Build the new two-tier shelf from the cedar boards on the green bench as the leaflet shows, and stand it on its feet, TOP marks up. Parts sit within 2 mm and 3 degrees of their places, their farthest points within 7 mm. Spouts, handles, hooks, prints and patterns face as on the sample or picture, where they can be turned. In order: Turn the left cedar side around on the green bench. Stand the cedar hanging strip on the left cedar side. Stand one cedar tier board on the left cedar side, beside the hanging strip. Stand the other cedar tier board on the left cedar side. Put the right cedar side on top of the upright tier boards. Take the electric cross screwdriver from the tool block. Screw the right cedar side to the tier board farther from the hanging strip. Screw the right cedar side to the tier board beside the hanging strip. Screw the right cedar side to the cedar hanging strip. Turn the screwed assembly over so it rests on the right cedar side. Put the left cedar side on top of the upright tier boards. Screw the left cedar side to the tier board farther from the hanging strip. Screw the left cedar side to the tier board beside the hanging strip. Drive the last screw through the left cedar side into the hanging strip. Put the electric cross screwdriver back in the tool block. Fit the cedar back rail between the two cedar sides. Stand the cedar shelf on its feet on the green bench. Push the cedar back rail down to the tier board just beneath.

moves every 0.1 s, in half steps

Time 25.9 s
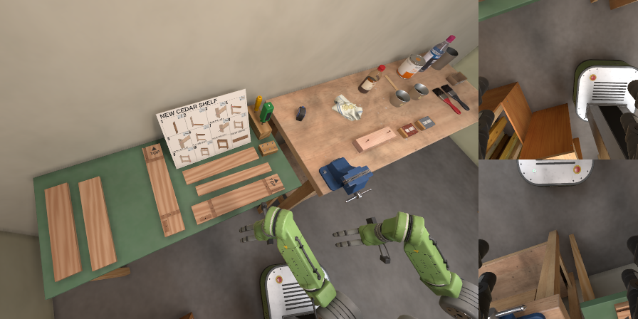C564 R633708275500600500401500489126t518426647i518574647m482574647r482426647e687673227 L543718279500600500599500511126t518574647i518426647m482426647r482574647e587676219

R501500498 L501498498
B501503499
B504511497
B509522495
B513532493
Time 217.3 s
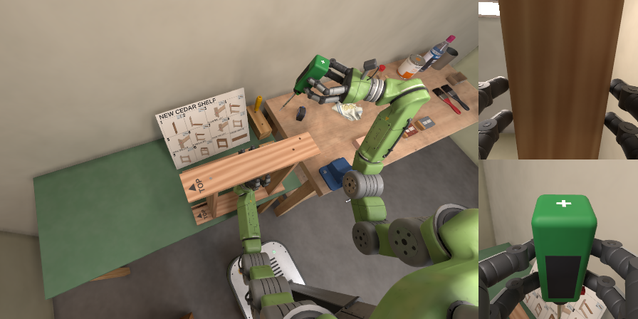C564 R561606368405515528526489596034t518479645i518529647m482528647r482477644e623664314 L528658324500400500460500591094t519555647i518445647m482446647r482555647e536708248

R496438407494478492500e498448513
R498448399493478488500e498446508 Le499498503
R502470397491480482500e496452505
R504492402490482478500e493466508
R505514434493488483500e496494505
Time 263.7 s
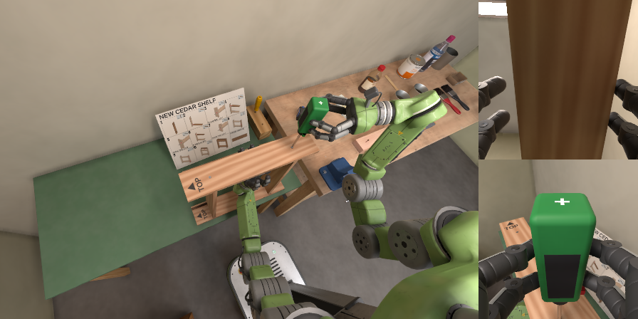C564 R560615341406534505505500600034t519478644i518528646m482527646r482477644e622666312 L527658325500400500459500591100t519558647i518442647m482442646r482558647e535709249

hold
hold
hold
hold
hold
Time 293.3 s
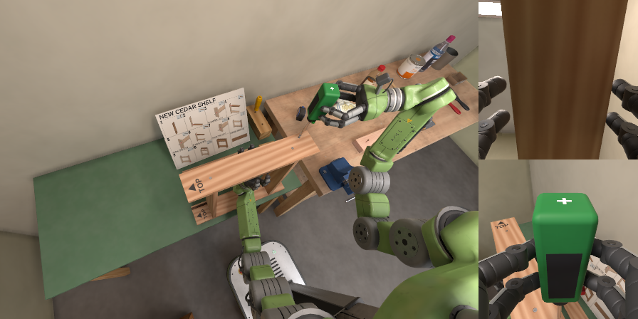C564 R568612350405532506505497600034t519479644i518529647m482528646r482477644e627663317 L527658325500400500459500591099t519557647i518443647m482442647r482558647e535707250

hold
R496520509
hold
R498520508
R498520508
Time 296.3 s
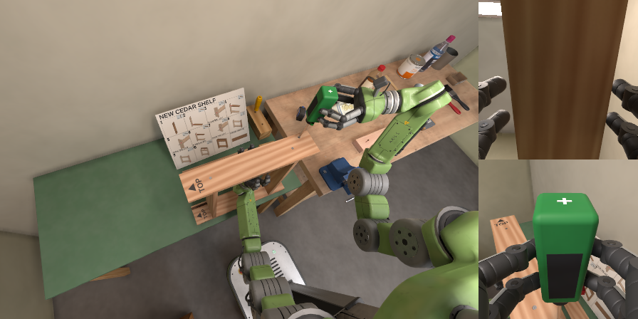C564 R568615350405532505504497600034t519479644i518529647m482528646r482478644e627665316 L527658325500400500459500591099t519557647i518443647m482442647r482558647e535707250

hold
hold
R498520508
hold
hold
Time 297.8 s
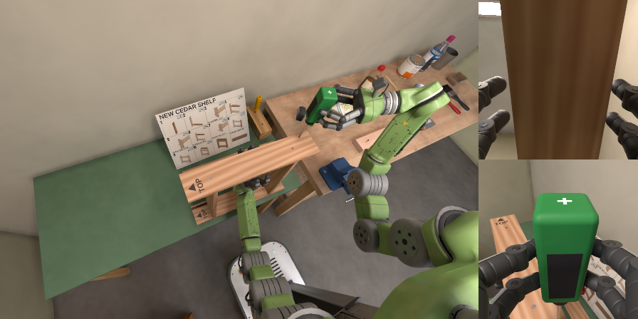C564 R568616350405532505504497600034t519479644i518529647m482528646r482478644e627666315 L527658325500400500459500591099t519557647i518443647m482442647r482558647e535707250

hold
hold
R497520511
hold
R498520508
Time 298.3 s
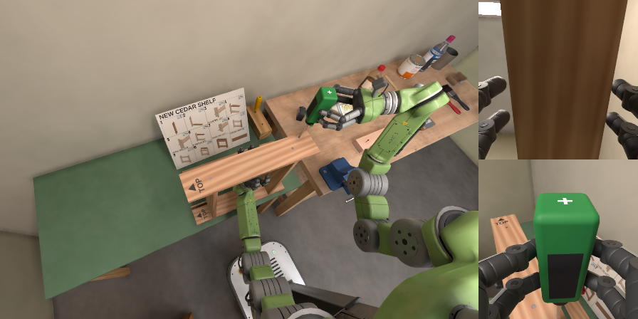C564 R568616350405532504504497600034t519479644i518529647m482528647r482478643e627666316 L527658325500400500459500591099t519557647i518443647m482442647r482558647e535707250

hold
R498522510
hold
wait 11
R496524514
hold
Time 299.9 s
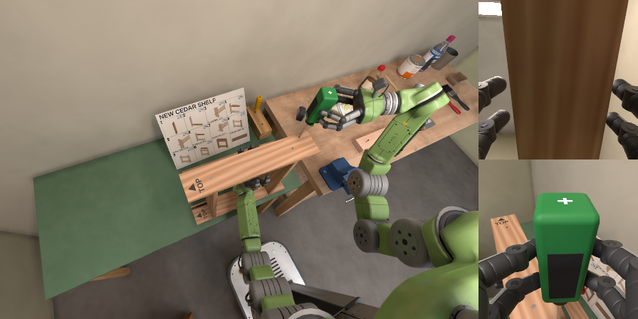C564 R568616350405531504504496600034t519479644i518529647m482528647r482478643e627666315 L527657325500400500459500591099t519557647i518443647m482442647r482558647e535707250

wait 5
R497524511
hold
hold
hold
hold
R499500507498506496500
R502476504501508497500e500482513
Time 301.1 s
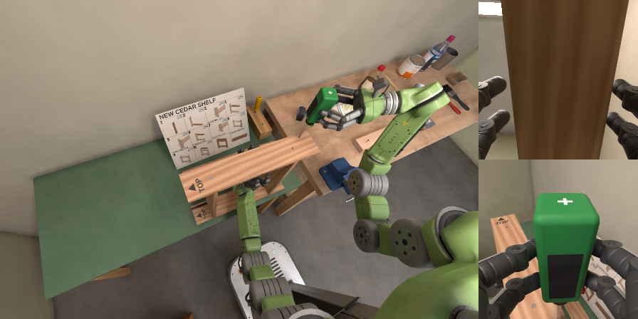C564 R569616350405532505504497600034t519479644i518529647m482528647r482477644e627665316 L527658325500400500459500591099t519557647i518443647m482442647r482558647e535708250

R510444510503510501500
R525424521505512504500
R548450538506520506500
R565494554504528507500
R572528561502530508500
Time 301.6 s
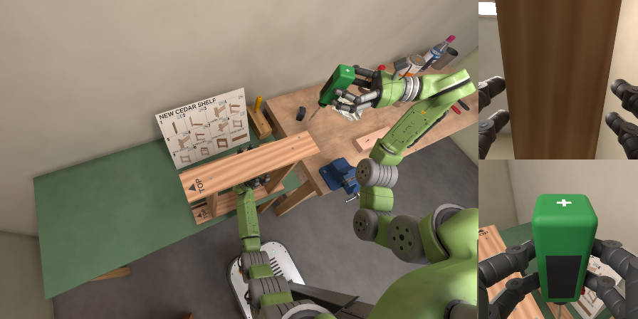C564 R575605359406530517516495599034t519479644i518529647m482528647r482477644e633658320 L527658326500400500459500591099t519557647i518442647m482442647r482558647e535708249

R570546562501530506500
R565558558499530503500
R564566552498528501500
R563568546497528499500
R561568542496528497500
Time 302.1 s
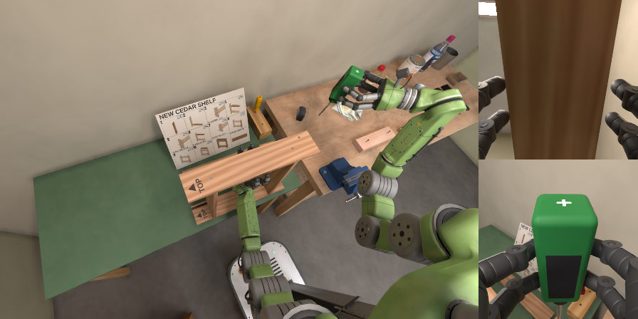C564 R596621377414527544544497590034t519479644i518529647m482528647r482477644e640671313 L527658326500400500459500591099t519557647i518442647m482442647r482558647e535708249

R561568542495526496500
R557564542497524495500e509536486 Le498498501
R547550536499520494500e505526493
R532534526499514494500e503514496
R516516512498508496500e499506498
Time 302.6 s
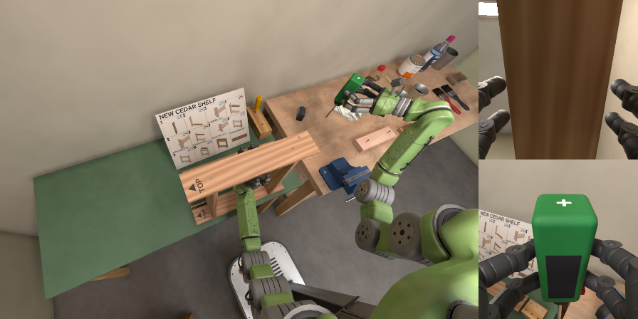C564 R609636388425531558560497580034t519479644i518529647m482528647r482477644e642679309 L527658325500400500459500591099t519557647i518442647m482442647r482558647e535708249

R504504500e500502500
Re498500501
hold
Lt500497500i500502500m500503500r500498500
Lt500495500i500505500m500505500r500495500
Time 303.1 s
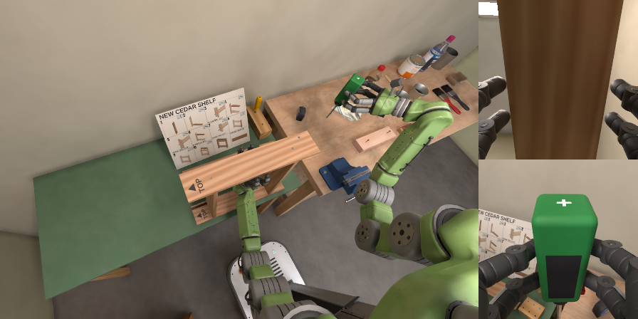C564 R611638389427533560562497578034t519479644i518529647m482528647r482477644e642679309 L527658325500400500459500591097t519556647i518443647m482443647r482557647e535708249

Lm500505500
R498496496 Li500505500m500505500r500495500
Lt500498500i500505500m500505500r500495500
Li500505500m500505500r500495500
Lt500498500i500499500m500499500r500495500
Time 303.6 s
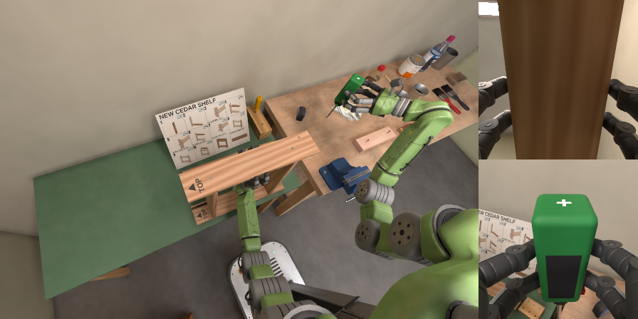C564 R611637389427533559562497578034t519479644i518529647m482528647r482477644e642679309 L527658325500400500459500591088t519552647i518448647m482448646r482551647e535708249

Lt500497500i500499500m500499500r500500501
Lt500496500r500501500
Lt500496500
Lt500481499i500531498m500532498r500469497
Lt500460492i500560483m500561483r500441482
Lt500444479i500576462m500576462r500426461
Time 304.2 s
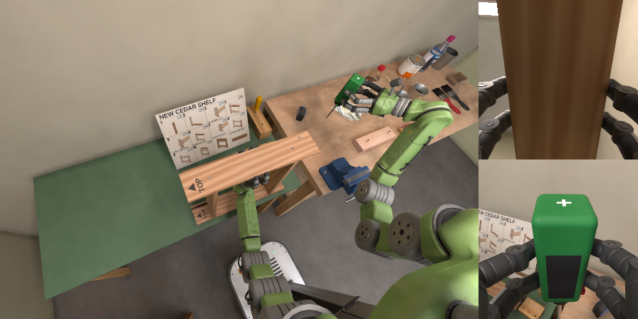C564 R611637390427533559562497578034t519479644i518529647m482528647r482477644e642679309 L527658325500400500459500591083t519549647i518449647m482449647r482549647e535708249

Li500574463m500574463r500427462
hold
Lr500427462
Lt499445480
Ri500442461r500551465
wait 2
L498498496
L498492496
L498486496
L498478496
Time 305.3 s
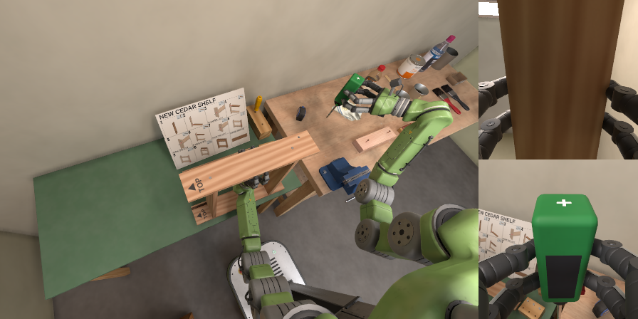C564 R611638390427533559562497578034t519479644i518529647m482528647r482477644e642679309 L527658326500400500460500591081t518548646i518451647m482451647r482548646e535708249

L499470494
L500462491
L501452493
L501450493
L499456494
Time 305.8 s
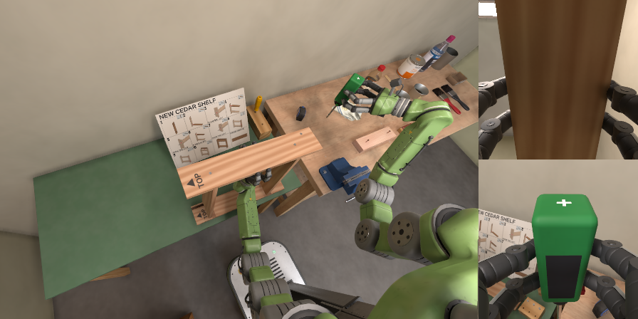C564 R611637389427533559562497578034t519479644i518529647m482528647r482477644e642679309 L527649325501400500460500591081t518548646i518451646m482451647r482548647e535708248

L498462496
L498464496
L500474496
hold
hold
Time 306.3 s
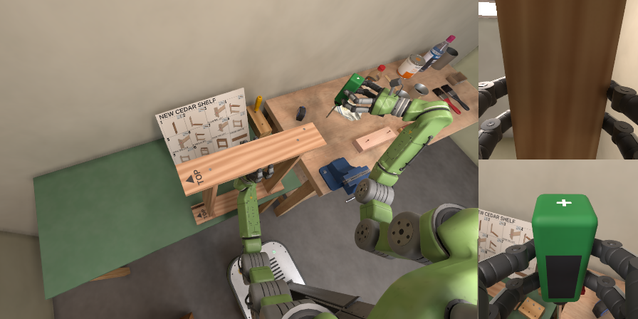C564 R611638390427533559562497578034t519479644i518529647m482528647r482477644e642679309 L527643326500400500459500591081t518548646i518451646m482451647r482548646e535708248

hold
hold
hold
Ri499442461m499443462r499551464 L499492494
hold
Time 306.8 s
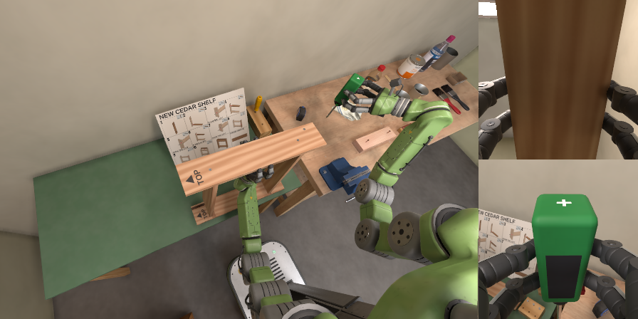C564 R611638390427533559562497578034t519479644i518529647m482528647r482477644e642679309 L527643325500400501459500591081t518548646i518451646m482451647r482548646e535708248

hold
hold
B501503499
B505513495
B510526489
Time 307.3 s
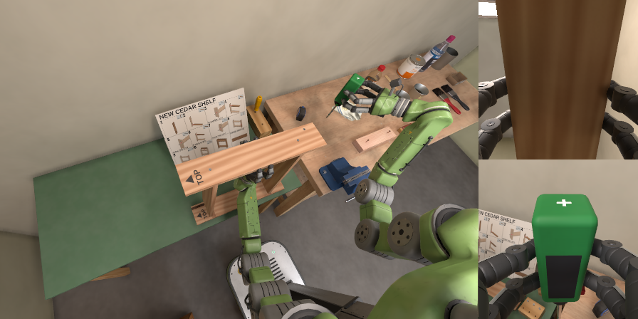C564 R611638389427532560562497578034t519479644i518529647m482528647r482477644e640679309 L527643326501400501460500592081t518548646i518451646m482451647r482548646e533708248

B514539484
L483496494 B518549481
B520555479
B521557477
L505492497502500499500 B520555478
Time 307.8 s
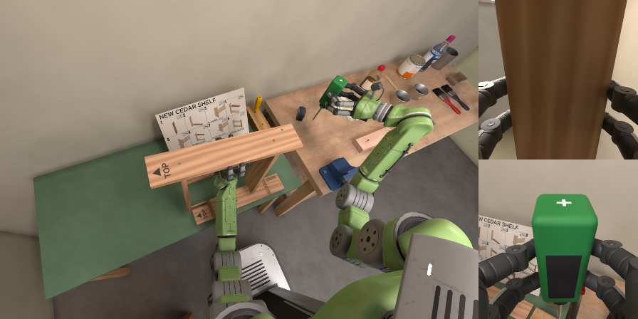C564 R595637385431533564567496574034t519479644i518529647m482528647r482477644e619679302 L507644327500400500466500594081t518548646i518451646m482451647r482548647e508708249

L512490497 B519549480
B515540484
B511528488
B505515494
hold
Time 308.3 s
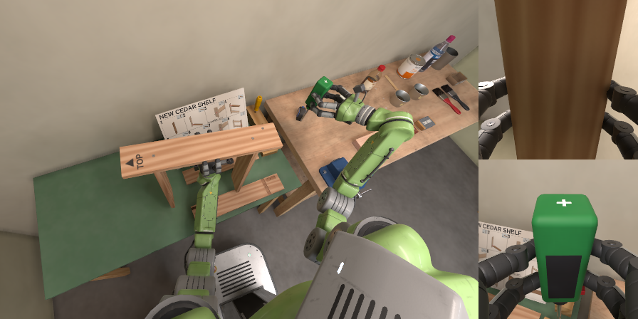C564 R581637382435533569572496570034t519479644i518529647m482528647r482477644e603679298 L489644329500400500472500596081t518548646i518451646m482451647r482548647e489708252

hold
hold
hold
hold
hold
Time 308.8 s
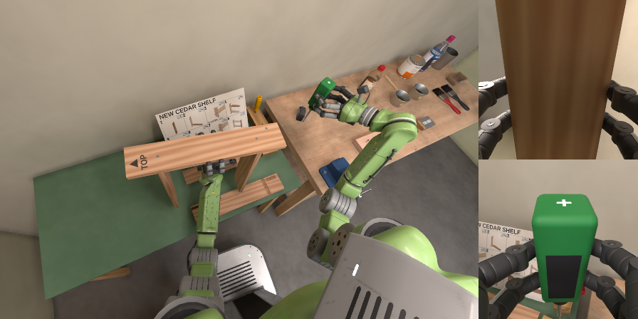C564 R583638382435533568572497570034t519479644i518529647m482528647r482477644e603679298 L492643329500400500472500596081t518548646i518451646m482451647r482548646e490708251

hold
hold
Li499573464m499573463r499427462
Li499573464m499573463r499427462
R499496496 L493490497496500498500i499573464m499573463r499427462
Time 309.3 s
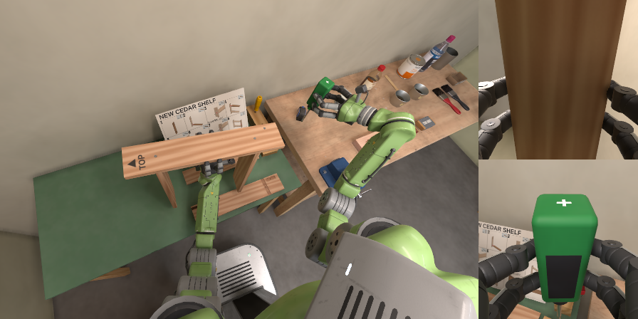C564 R583638382435533568572497570034t519479644i518529647m482528647r482477644e603679298 L491643329500400500472500596081t518548646i518451646m482451647r482548646e490708251

L478486501489500498500i499573464m499573463r499427462
Ri499442461m499443462r499551463 L464484504479500498500i499573464m499573463r499427462
L454482508470500497500i499573464m499573463r499427462
L453482509465498496500i499573464m499573463r499427462
L452484512464498494500i499573464m499573463r499427462
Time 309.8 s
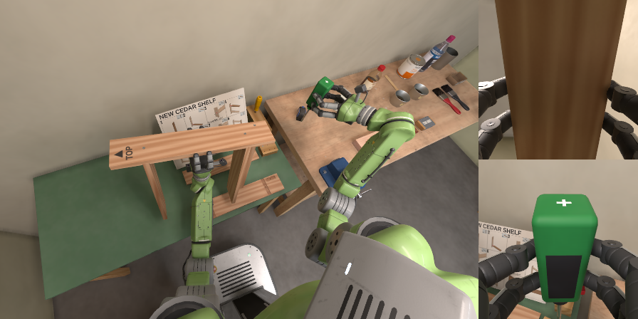C564 R582637382435533568572497570034t519479644i518529647m482528647r482477644e603679298 L482641333499402521471521593081t518548646i518451646m482451647r482548647e488710242

L453490517463498492500i499573464m499573463r499427462
L455494520461498491500i499573464m499573463r499427462
L456498521462498488500i498573464m499573463r499427462
L455504523462498488500i498573464m498573463r499427462
L455510523462498488500i498573465m498572463r498426462
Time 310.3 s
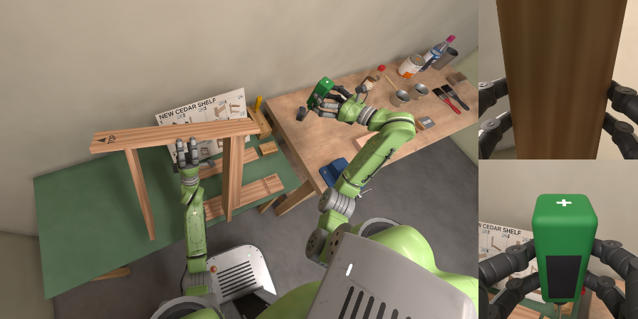C564 R582638382435533568572497570034t519479644i518529647m482528647r482477644e603679299 L472642339493413549472549583081t518548646i518451646m482451646r482549646e487711232

L455512520462496488500i498572465m498572464r498426462
L458516520461496486500i498572466m498572464r498426462
L458522520461494486500i498571466m498571465r498425462
L457526519462494485500t501443480i498571467m498571465r498425462
L457530519460494485500i498571467m498571465r498425462
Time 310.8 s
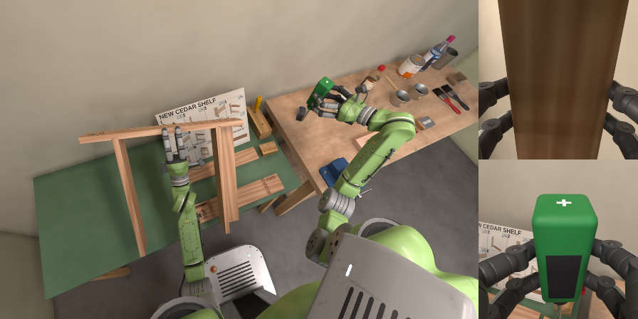C564 R582637382435533568572497570034t519479644i518529647m482528647r482477644e603679299 L459650347482437575476577559081t518550646i518452646m482452646r482550646e488710227

L458532518460494485500i498571467m498570466r498425462
L456538514460494485500i498571467m498570466r498425462
L455540513461494484500i498571467m498570466r498425462
L454542508460494485500i498571467m498570466r498425462
L456546507460492485500t499443480i498570467m498570466r498424461
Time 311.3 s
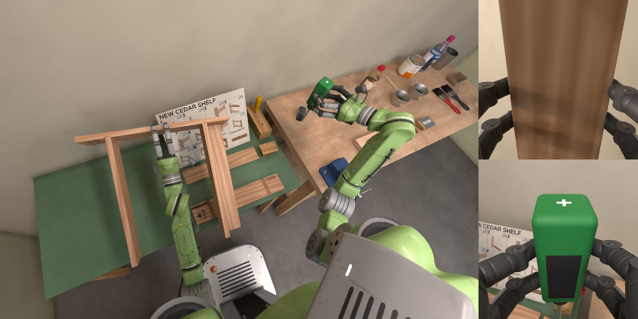C564 R582637382435533568572497570034t519479644i518529647m482528647r482477644e603679299 L450660352473462589482592534081t519550646i518453646m482453646r482550646e488709226

Ri499442461m499443462r499551462 L460548506458492483500i498570467m498570467r498424462
Ri499442461m499443462r499551462 L461550504458492483500i498570467m498570467r498424462
Ri499442461m499443462r499551462 L463550500458494483500i498570467m498570466r498424461
Ri499442462m499443463r499551463 L465552496458494483500i498570467m498570466r498424461
Ri499442462m499443463r499551463 L468554493457494484500i498570467m498570466r498424461
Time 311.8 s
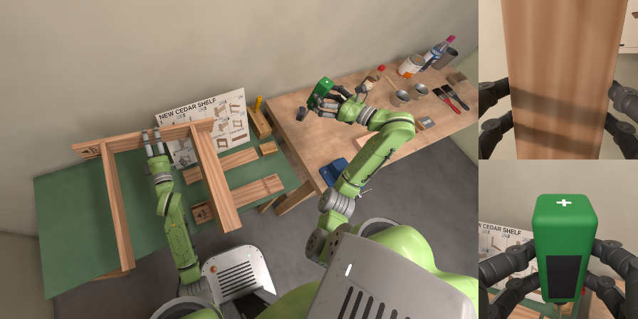C564 R582637382435533568572497570034t519479644i518529647m482528647r482477644e603679299 L438678354464499593493600499081t518550646i518453646m482453646r482550646e487707228

Ri499442461m499443462r499551462 L469554491457494484500i498570467m498569466r498424461
Ri499442461m499443462r499551462 L469554488458494483500i498570467m498569466r498424461
Ri499442461m499443462r499551462 L468554483458492483500i498570467m498569466r498424461
Ri499442462m499443463r499551463 L469554481458492483500i498570467m498569466r498424461
Ri499442462m499443463r499551463 L470552475458494483500i498570468m498569467r498424462
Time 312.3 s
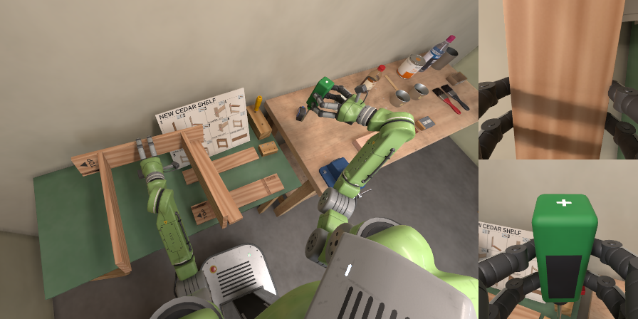C564 R582637382435533568572497570034t519479644i518529647m482528647r482477644e603679298 L429695351460532586505594467081t518550646i518453646m482453646r482550646e484705232

Ri499442461m499443462r499551462 L472554471457494481500i498570468m498569467r498424462
Ri499442461m499443462r499551462 L474552467457494481500i498570468m498569467r498424462
Ri499442461m499443462r499551462 L474552464459496480500t501442479i498570467m498569467r498424462
Ri499442461m499443462r499551462 L475550461460496482500i498570467m498569467r498424462
Ri499442461m499443462r499551462 L475548459460496482500i498570467m498569467r498424462
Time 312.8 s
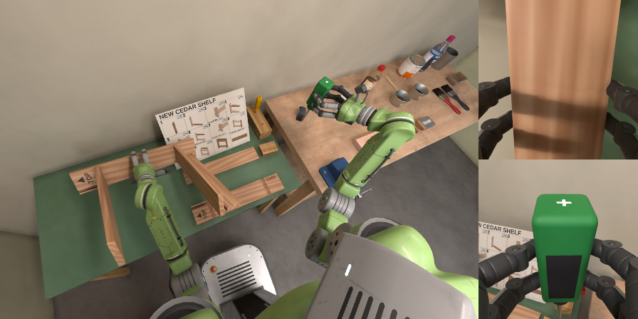C564 R582637382435533568572497570034t519479644i518529647m482528647r482477644e603679299 L422711343462562569517578439081t519551646i518453646m482453645r482550646e481702237

Ri499442461m499443462r499551462 L478546452460496479500i498570467m498569467r498424461
Ri499442461m499443462r499551462 L480544448460494479500i498570467m498570467r498424462
Ri499442461m499443462r499551462 L480546445460494479500t499450482i498568467m498569465r498422460
Ri499442461m499443462r499551462 L479560439459496480500t500484494i500538472m500548464r500442457
Ri499442461m499443462r499551462 L478556439463498482500t500477489i500538471m500537475r500461472
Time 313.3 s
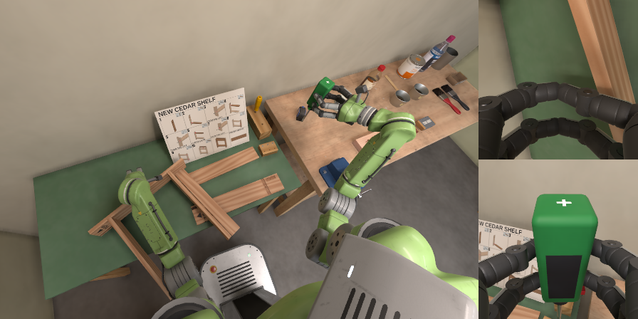C564 R583637382435533569572497570034t519479644i518529647m482528647r482477644e603679298 L417724329472586543530550419000t518504634i518495637m482496634r482505635e475697242

Ri499442461m499443462r499551462 L485542449472498485500t500517513i500487510m500486513r500513512
Ri499442461m499443462r499551462 L491516474487498492500t500512510i500491508m500488511r500511511
Ri499442461m499443462r499551462 Lt500508508i500494506m500492508r500507507
Ri499442462m499443462r499551462 Lt500497502i500500503m500499503r500500503
Ri499442462m499443462r499551462 Lt500491500i500504500r500496500
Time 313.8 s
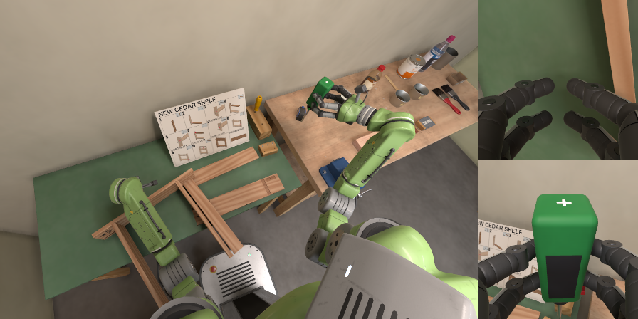C564 R582637382435533568572497570034t519479644i518529647m482528647r482477644e603679299 L415730322477592531534537414009t519514647i518489647m482487647r482513647e473696244

Ri499442462m499443462r499551462 Lt500492500i500505500m500505500r500494500
Ri499442462m499443462r499551462 Lt500494500i500506500m500505500r500494500
Ri499442462m499443462r499551462 Lt500496500m500505500r500495500
Ri499442462m499443462r499551462 L499496498t500503500i500498500m500499500r500501500
Ri499442462m499443462r499551462 L500476497t500508499i500492499m500493499r500508499
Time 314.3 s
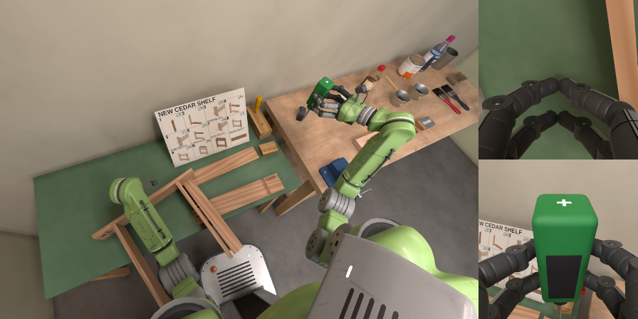C564 R582637382435533568572497570034t519479644i518529647m482528647r482477644e603679299 L415730322477592531534537413000t519507647i518493648m482492647r482507647e473696244

Ri499442462m498443462r499551462 L502456496t500514499i500486499m500487499r500513499
Ri498442462m498443462r499551462 L516456491496492491500t500517500i500483500m500483500r500517500
Ri498442462m498443462r499551462 L531470485487484482500t500518500i500481500m500481500r500519500
Ri498442462m498443463r499551462 L540484484484480477500t500513500i500485500m500485500r500515500
Ri498442462m498443463r499551462 L543496484483478476500m500491500
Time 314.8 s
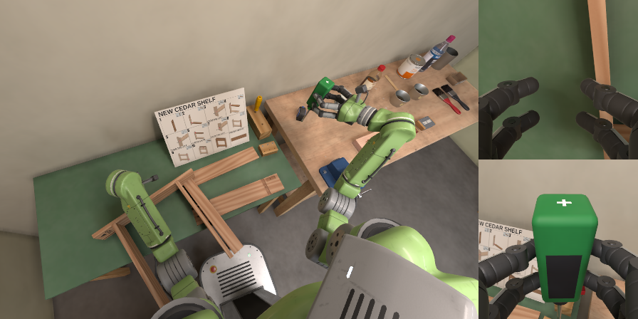C564 R582637382435533569572497570034t519479644i518529647m482528647r482477644e603679299 L421722320484596522545527415043t519530647i518471647m482471646r482529647e472690247

Ri498442462m498443463r499551462 L542502482483478476500
Ri498442462m498443463r499551462 L540502481481478477500
Ri498442462m498443463r499551462 L534502483486482480500
Ri498442462m498443463r499551462 L525500487490486485500
Ri498442462m498443463r499551462 L513500491493492490500
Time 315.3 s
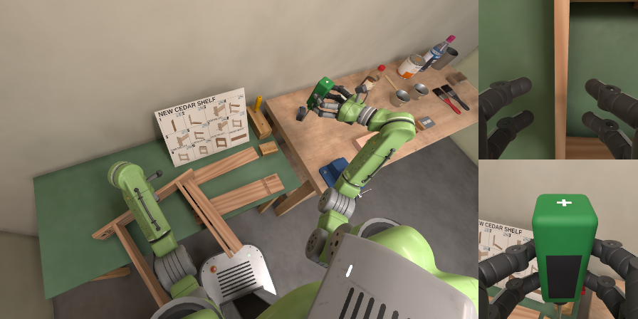C564 R582637382435533568572497570034t519479644i518529647m482528647r482477644e603679299 L431722316500600507563505422050t519533647i518467647m482467646r482533646e471682249

Ri498442462m498443463r499551462 L505498497
Ri498442462m498443463r499551462
Ri498442462m498443463r498551462
Ri498442462m498443463r498551462
Ri498442462m498443463r498551462
Ri498442462m498443463r498551462
Ri498442462m498443463r498551462 L499500498
Ri498442462m498443463r498551462
Ri498442462m498443463r498551462
Ri498442462m498443463r498551462 L500500497
Ri498442462m498443463r498551462
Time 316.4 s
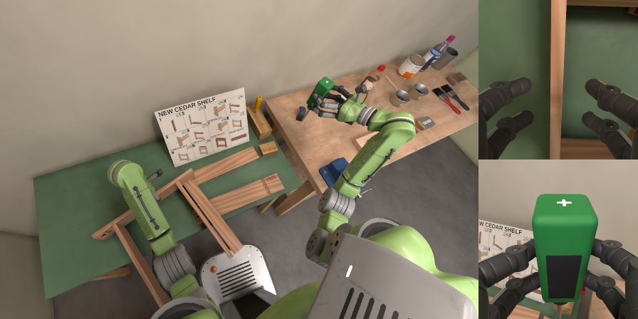C564 R582637382435533568572497570034t519479644i518529647m482528647r482477644e603679299 L432723316502600506564503423050t519533647i518467647m482467646r482533646e471681250

Ri498442462m498443462r498551461 L500510497t500495500i500505500m500505500r500495500
Ri498442462m498443462r498551461 L500530500
Ri498442462m498443463r498551462 L501550502500502500500t500495500i500505500m500505500
Ri498442462m498443463r498551462 L500568503t500495500i500505500m500505500r500495500
Ri498442462m498443463r498551462 L500568503t500499500i500502500m500501500r500499500
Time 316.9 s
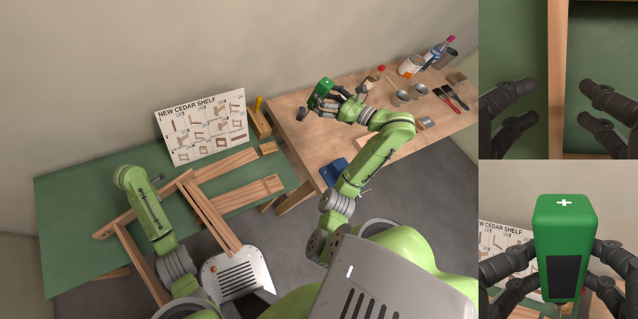C564 R582637382435533568572497570034t519479644i518529647m482528647r482478644e603679299 L432735317502600505563503423037t519526647i518473647m482473646r482527646e471686250

Ri498442462m498443463r498551462 L501554502500500500500t500489497i500515496m500515496r500485496
Ri498442462m498443463r498551462 L502534499t500498500i500502500m500501500r500499500
Ri498442462m498443462r498551461 L500516497t500493498i500510497m500509498r500491498
Ri498442462m498443462r498551461 Lt500504502i500496502m500495502r500504502
Ri498442462m498443462r498551461 Lt500503501m500497501
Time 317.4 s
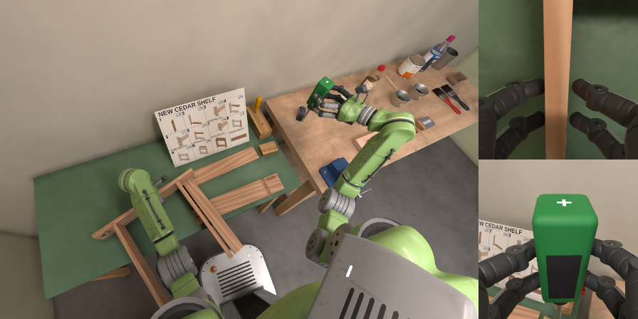C564 R582637382435533568572497570034t519479644i518529647m482528647r482478644e603679299 L432741317502600505563503423025t519521646i518480646m482479646r482521646e472689249

Ri498442462m498443462r498551461
Ri498442462m498443462r498551461 L499498498t500495500i500504500m500504500r500496500
Ri498442462m498443462r498551461 Lt500495500m500504500r500495500
Ri498442462m498443462r498551461 Lt500495500
Rt501539477i498442462m498443462r498551461 Lt500495500i500505500m500504500r500496500
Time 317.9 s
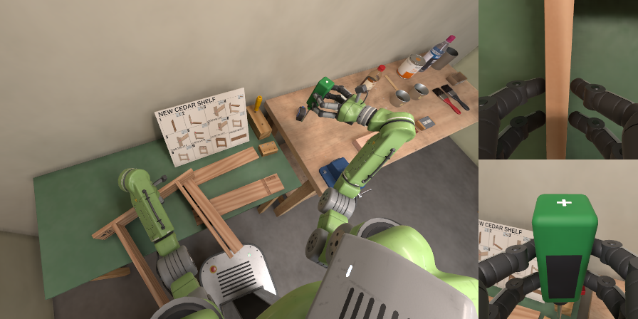C564 R582637382435533568572497570034t519479644i518529647m482528647r482478644e603679299 L432741317502600505563503423020t519518647i518482646m482481646r482518646e472689249

Ri498442462m498443462r498551461 Lt500495500i500504500m500504500r500495500
Ri498442462m498443463r498551462 Lt500495500i500504500m500504500
Rt499539478i498442462m498443463r498551462 Lt500495500i500505500m500504500r500495500
Ri498442462m498443463r498551462 Lt500500499i500500499m500504500r500495500
Ri498442462m498443463r498551462 Lt500494497i500508497m500507497r500492497
Ri498442462m498443463r498551462 Lt500477488i500531483m500529484r500470483
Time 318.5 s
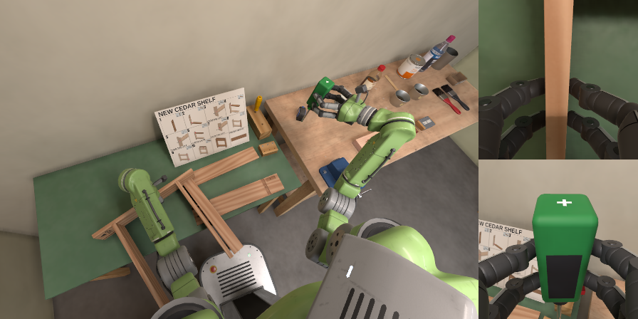C564 R582637382435533568572497570034t519479644i518529647m482528647r482478644e603679299 L432741317502600505563503423014t519514647i518484647m482485647r482514647e472689249

Ri498442462m498443462r498551461 Lt500464478i500547465m500546466r500454465
Ri498442462m498443462r498551461 Lt500461471i500552455m500550456r500450455
Ri498442462m498443463r498551461 Lt500462472i500551456m500550458r500451457
Ri498442462m498443463r498551461 L499498498500500500500
Ri498442462m498443463r498551461
Ri498442462m498443463r498551461
Ri498442462m498443463r498551461
Ri498442462m498443463r498551461
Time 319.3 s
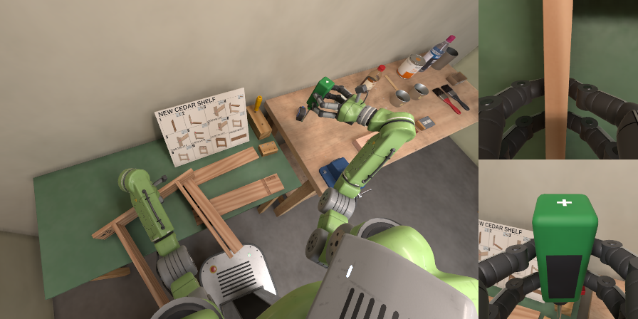C564 R582637382435533568572497570034t519479644i518529647m482528647r482478644e603679299 L432742317502600505563502422008t519511645i518486646m482487645r482511645e472689249

Ri498442462m498443463r498551461 L497494495500502500500
Ri498442462m498443463r498551461 L489488491500504500500
Ri498442462m498443463r498551461 L480488485500508500500
Ri498442462m498443463r498551461 L473492480500512500500
Ri498442462m498443463r498551461e497500500 L471496477500514500500e487508499
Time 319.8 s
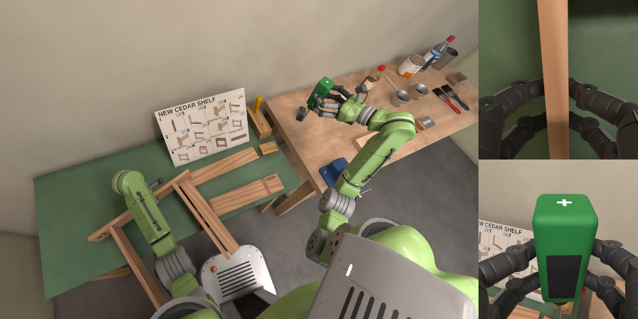C564 R582637382435533568572497570034t519479644i518529647m482528647r482478644e603679299 L429740315503600505559503419008t519510645i518486645m482488645r482513646e471689249

Ri498442462m498443463r498551461 L470498475498514501500
Ri498442462m498443463r498551461 L470500475498516501500t499463474i500551457r500450456
Ri498442462m498443463r498551461 L469498478500516500500
Ri498442462m498443463r498551461 L472500478500514500500t499463473i500551456m500548460
Ri498442462m498443463r498551461 L472500478500514500500
